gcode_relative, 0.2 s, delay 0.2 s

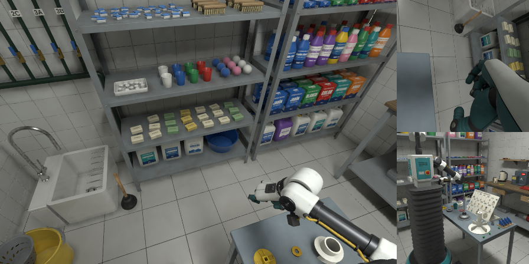R 317 -377 167, -1 -28 -96, 66 72 -22, 29, tips 16 17 107, 16 78 107, 6 43 75, -10 40 66, -21 39 60. Base. Head -18 42. Camera 69 -31 845, 71 -23 -67, -31 -95 0

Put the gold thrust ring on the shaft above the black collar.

G91 G1 X-17.9 Y-18.9 Z-29.1 A5.4 B6.9 C8.2 S27.0
M100 (thumb) -0.3 -2.5 0.3
M100 (index) -0.4 1.7 0.9
M100 (middle) 0.0 0.1 1.3
M100 (ring) 0.0 0.0 1.0
M100 (little) 0.0 0.0 1.3
